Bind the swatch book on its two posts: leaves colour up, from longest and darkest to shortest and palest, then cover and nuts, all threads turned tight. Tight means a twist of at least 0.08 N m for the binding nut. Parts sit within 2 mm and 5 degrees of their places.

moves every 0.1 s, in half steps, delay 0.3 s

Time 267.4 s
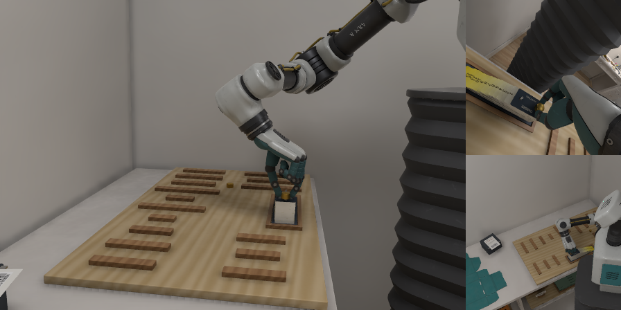C511 R531564469502600499599498486006t515532624i516561625m506545563r490543556l478542551e554500529

Ri502486495m500500501
Rt500501499i500499499m500500502r500499501l500500501
Rt500495500i501505500r500499502l500499502
Rt497496500i504504500m500500503r500499503
Rt491499500i508501500l501499502
Rt487504500i511496500m500500502r500500502l501500502
Rt488507500i510494500m500500502
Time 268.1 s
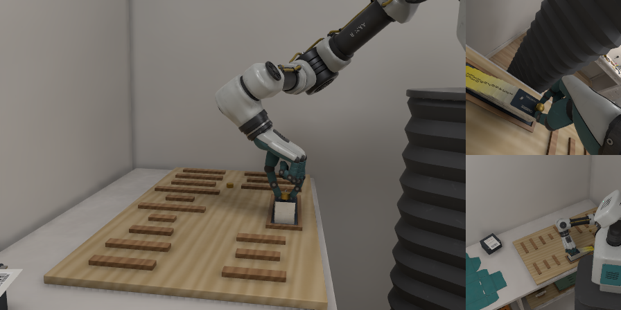C511 R531564469502600500599498486010t515529624i516564625m507545565r490542557l478541552e554500528

Rt496508500i505493500r500500501
Rt505512499i497489498r500500501l500500501
Rt512515497i493485495m500500501
Rt515510499i494488496r500500501
Ri495489496
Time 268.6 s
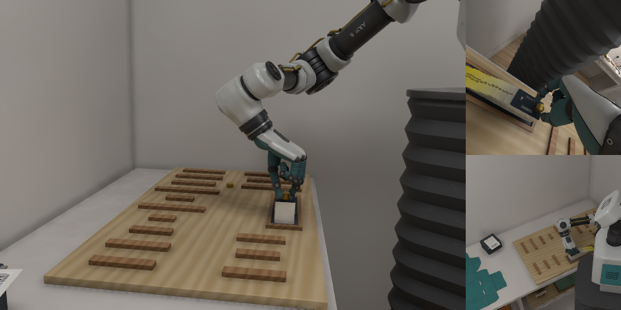C511 R531564469502600500599498486001t501535624i529558625m506545568r490542560l478541554e554500528

Rt514510498
Rt513511496i495487494m500500501
Rt512513495i494487494
Rt512514494i494486493l501500501
Rt511516494r500500501
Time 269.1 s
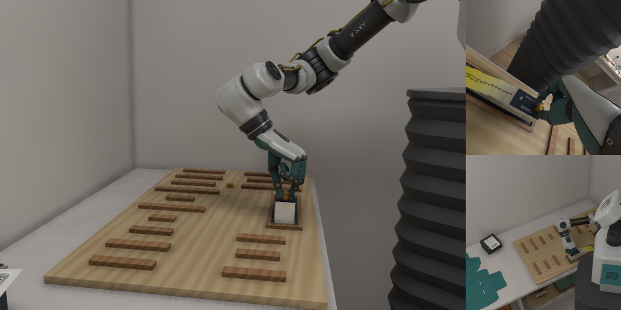C511 R531564469502600500599498486001t507535625i525558626m506545569r490542561l478541555e554500528

Rt510517494i498484494
hold
Rt503500499i498501500
Rt501498499i499503500
Rt501496500i500505500
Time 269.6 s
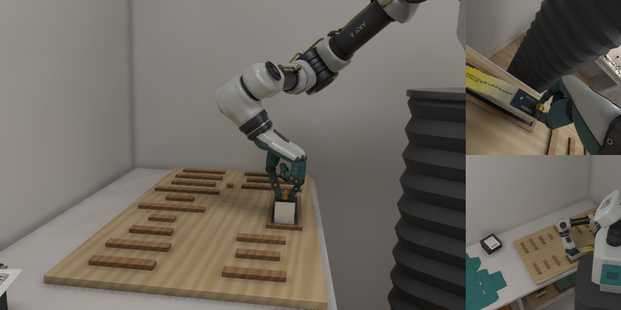C511 R531564469502600500599498486005t513532625i517560625m506545570r490542562l479541556e554500528

Rt499497500i501503500
Rt494499500i506501500
R501498497t488503500i511497500
Rt486506500i512494500
Rt491508500i508493500
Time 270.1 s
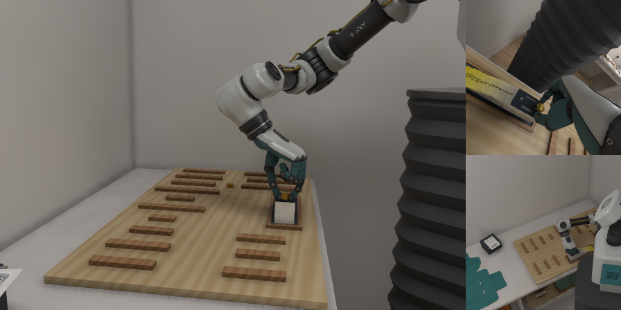C511 R531564469502600500599498486011t516528624i516565626m507545570r490542562l479541556e554500528

Rt500510499i500491498
Rt509514498i494486496
Rt513515497i493485494
Rt514509498i495489496
Rt514509498i495489496
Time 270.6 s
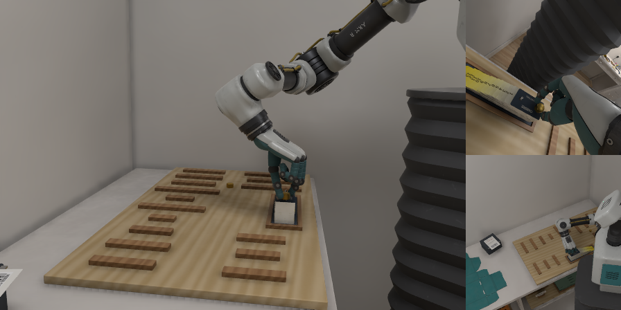C511 R531564469502600500599498486000t502536624i528557625m506545570r490542562l479541556e554500528

Rt514510497i495489495
Rt513512496i494488494
Rt513514495i495487494
Rt512515494i495486494
Rt511517494
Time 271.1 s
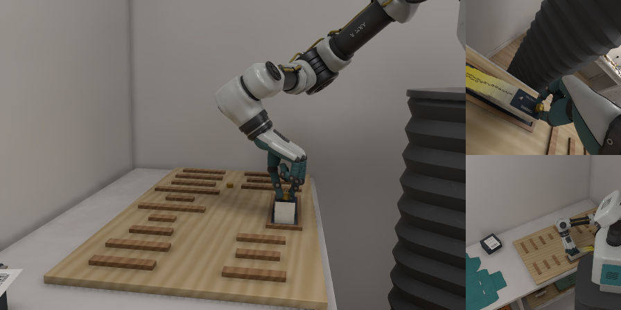C511 R531564469502600500599498486001t507535625i524558626m506545570r490542562l479541556e554500528

Ri498484494
hold
Rt502499499i499502500
Rt501496499i500505500
Rt500496499
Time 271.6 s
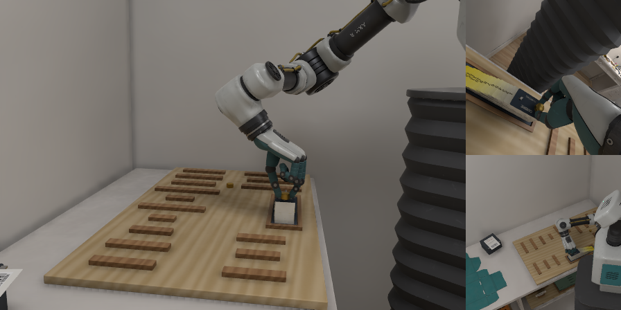C511 R531564469502600500599498486006t515532625i516560626m506545570r490542562l479541556e554500528

Rt495498500i503503500
Rt490501500i509499500
Rt486505500i512495500
Rt489507500i511494500
Rt497509500i504492499
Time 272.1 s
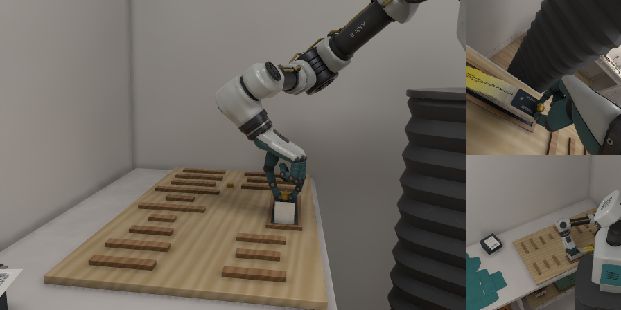C511 R531564469502600500599498486012t514528624i517565626m507545570r490542562l479541556e554500528

Rt506513499i496488497
Rt512515498i492484495
Rt514510498i494489496
hold
Rt514510497i496489495
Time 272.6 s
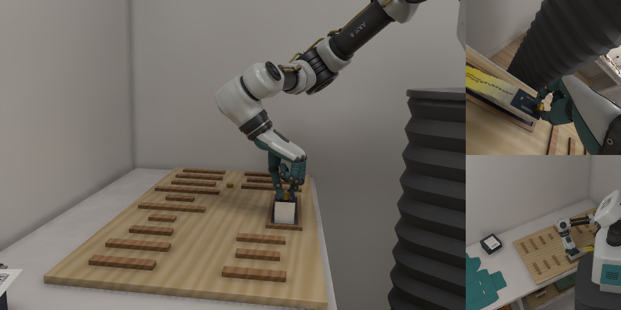C511 R531564469502600500599498486000t503537624i527556625m506545570r490542562l479541556e554500528

Rt513512496i495488494
Rt513514495
Ri495486494
Rt511516494i496485494
Rt510517494
